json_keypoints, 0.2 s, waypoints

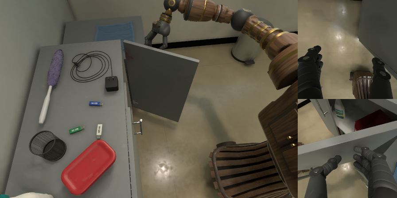R 535 -577 306, 41 52 -75, 79 -61 0, 30, tips 0 -25 145, 23 25 147, 0 23 147, -23 23 147. L 708 327 161, 0 0 -100, 0 -100 0, 126, tips 0 76 145, 23 -74 147, 0 -74 147, -23 -74 147. Camera 621 136 1006, -4 -51 -86, -100 9 0
{"right": {"points": [486.3, -639.0, 396.8, 515.3, -561.6, 306.4, 554.6, -592.0, 306.6], "thumb": [0.0, -24.7, 144.8], "index": [23.0, 24.6, 146.8], "middle": [0.0, 22.7, 146.9], "ring": [-23.0, 22.8, 146.6]}, "left": {"points": [708.4, 326.6, 281.4, 708.3, 253.6, 161.3, 708.4, 399.7, 161.4], "thumb": [0.0, 75.8, 144.9], "index": [23.0, -74.1, 146.5], "middle": [0.0, -74.1, 146.5], "ring": [-23.0, -74.1, 146.5]}}

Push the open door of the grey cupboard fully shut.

{"right": {"points": [493.5, -614.7, 398.7, 522.2, -538.9, 306.7, 561.5, -570.2, 306.9], "thumb": [0.0, -25.0, 145.2], "index": [23.0, 22.7, 146.7], "middle": [0.0, 23.1, 147.0], "ring": [-23.0, 22.7, 146.8]}, "left": {"points": [708.5, 327.0, 280.9, 708.5, 254.0, 160.9, 708.5, 400.1, 160.9]}}
